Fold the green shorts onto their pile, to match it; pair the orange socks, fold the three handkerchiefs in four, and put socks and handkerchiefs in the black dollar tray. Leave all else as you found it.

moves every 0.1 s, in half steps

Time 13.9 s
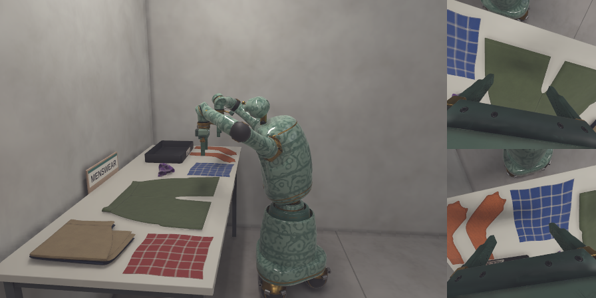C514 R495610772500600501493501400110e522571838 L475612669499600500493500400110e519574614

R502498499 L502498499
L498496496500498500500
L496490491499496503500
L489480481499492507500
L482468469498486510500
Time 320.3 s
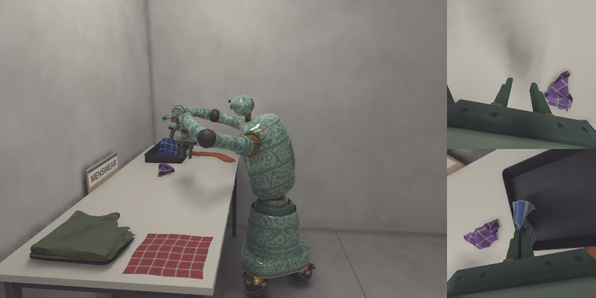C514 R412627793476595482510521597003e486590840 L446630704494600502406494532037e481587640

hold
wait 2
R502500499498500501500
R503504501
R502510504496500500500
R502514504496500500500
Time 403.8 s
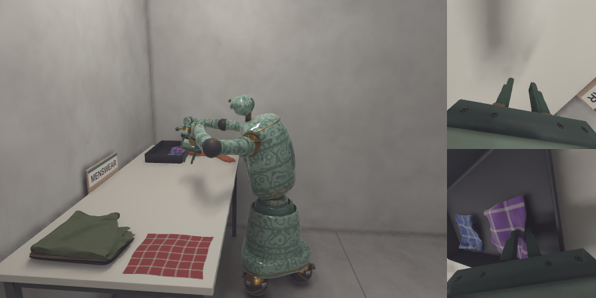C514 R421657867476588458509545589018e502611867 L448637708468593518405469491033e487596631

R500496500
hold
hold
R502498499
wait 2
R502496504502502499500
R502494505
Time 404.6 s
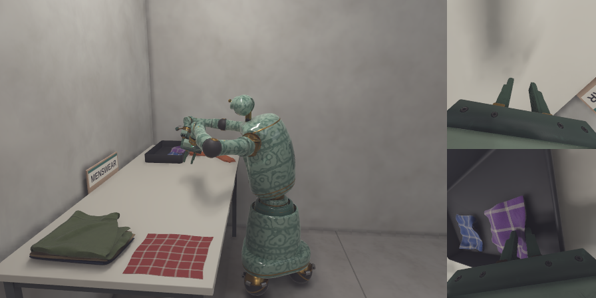C514 R421656868476588459510544589018e502611867 L448637708468593518405469491033e487596631

R502490510502500499500
R503486516504500498500
R504478518506500499500
R505474522508500499503
R504468523513500499500
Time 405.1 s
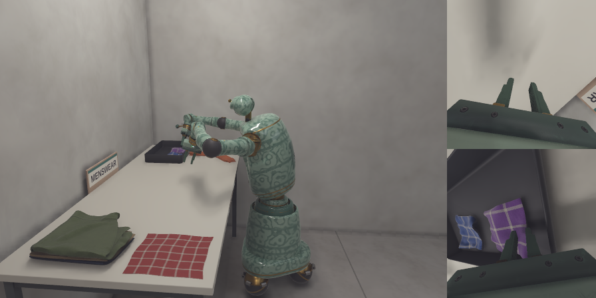C514 R421652872477590463510540591020e501608866 L448637708468593518405469491033e487596631

R501466522514500498500
R502464514514500498500
R501464508513500499503
R503464501513500501500
R502462495512500501503
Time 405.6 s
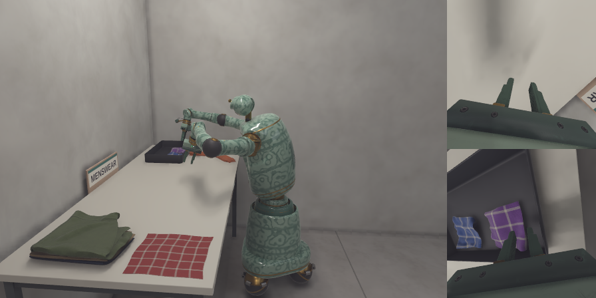C514 R421643875478594474511528595024e501602865 L448637708468593518405469491033e487596631

R502462490509500500500
R503462488509500500500
R502464486509500500500
R503466488509500500505
R504468485506500499500
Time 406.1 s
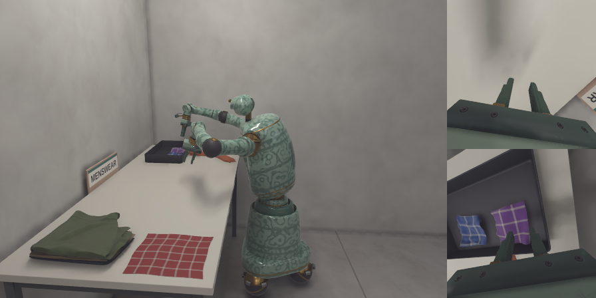C514 R422634872478596483511520597032e504597867 L448637708468593518405469491033e487596631

R503468481506500499500
R504470479506500499500
R503470477506500499505
R503472477506500499500
R502472475506500499500
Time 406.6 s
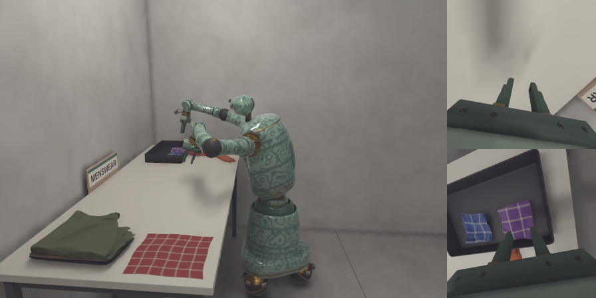C514 R422626867478597489511514598037e504592866 L448637708468593518405469491033e487596631

R503478477
R503482481504500498500
R503488488
R503492492502500499503
hold
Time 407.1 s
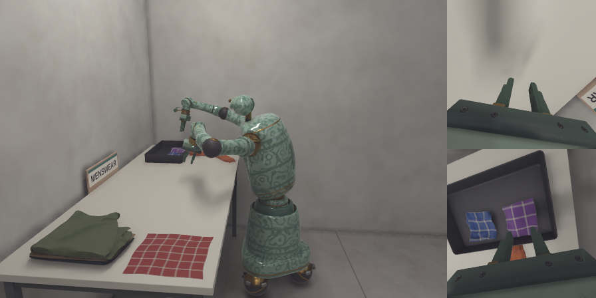C514 R423622863479597492511511599037e504590865 L448637708468593518405469491033e487596631

hold
hold
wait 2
R501498497501498502500
R504500494501496502500 L501498502
R505500491500494500500 L500498504499500498500
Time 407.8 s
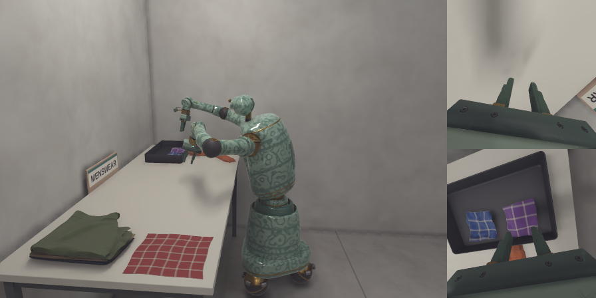C514 R423622862478597492510510599040e505590866 L448637709468593518405469491033e487596631

R507500486502492499500 L501498506
R508500479502488499500 L500498509499502498500
R511500475502486499500 L500496509499502498500
R513500470504482498500 L499494513497502497500
R513502466504480500500 L498494516497502497503
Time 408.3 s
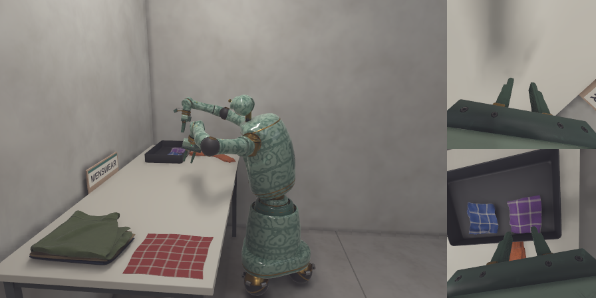C514 R425623857480598492499508600040e506590867 L447637711470594517405471493033e484595634

R515504460504476500500 L498494516497504497500
R518504457504474498500 L497494519497504497500
R519502454505472498500 L497494519497504497500
R518504452506472499500 L498494521496504495500
R520504452504472500500 L498494521496504495500
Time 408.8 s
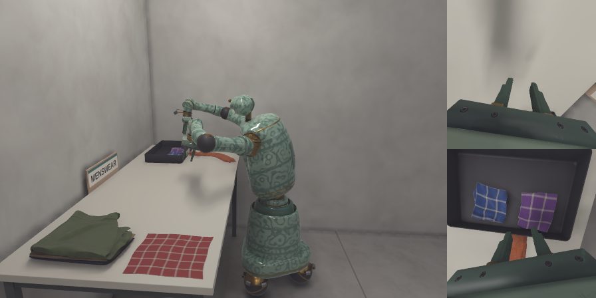C514 R429624845483598493475502597040e507590868 L446636716474595514403474497036e479592639

R521504453504472498500 L496494521497504497503
R520504452505470498500 L496494521497504497500
R519504450505470498500 L498494521496504495500
R518504452506472499500 L498494521496504495500
R519502454504472500503 L496494521497504497500
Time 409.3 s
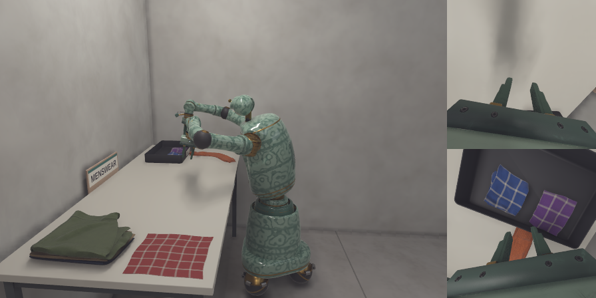C514 R434626833485599494450498587040e506589867 L445634722478597512402478502039e475589646

R520502452504472498500 L498494521497504497500
R520504452505470498500 L498494521497504497500
R518504452506470499500 L497494519496504495500
R518504452504472500500 L498494521496504495503
R520504452504472498500 L496492521497502497500
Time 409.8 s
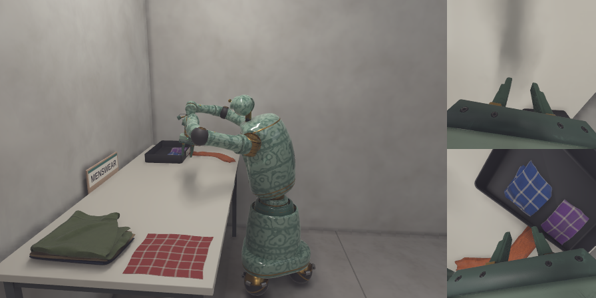C514 R439627820487599495429494571043e504588864 L444633727482598509402482506042e471587653

R520504452505472498500 L496494521497502497500
R521502453506472499500 L496494521497504497500
R520502452506470499500 L498494521496504495500
R518504452504470498500 L498492521496504495500
R518504452504472498500 L496494521497504497503
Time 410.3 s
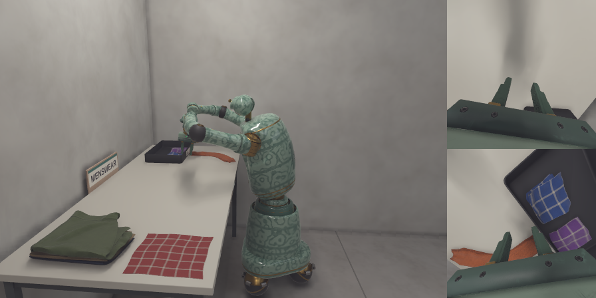C514 R444628808490599498413492549043e500586860 L443632733487599506401486510042e468584661

R519504454506472499500 L496494521497504497500
R518502457506474499503 L497494519497504497500
R517502459504476500500 L498494516498504496500
R514502463504478498500 L498494516498502496500
R513502470504482498500 L499496513497502497500
